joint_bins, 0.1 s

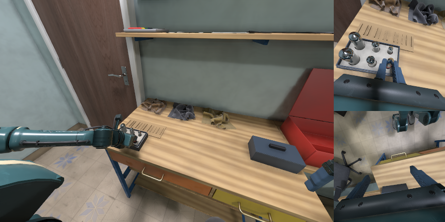R joints 98 75 -86 122 98 -99 48, 362 -316 997, 0 0 -100, 0 100 0, 110. L joints 67 82 -96 126 22 -46 -105, 453 342 851, 71 0 -70, 0 -100 0, 17. Torso joints 365. Base. Head 20 34. Camera 112 30 1311, 77 28 -56, 34 -94 0

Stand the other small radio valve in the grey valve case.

128 128 128 128 128 128 128 255 127 127 128 126 126 129 130 26 128 128 128 128 128 128
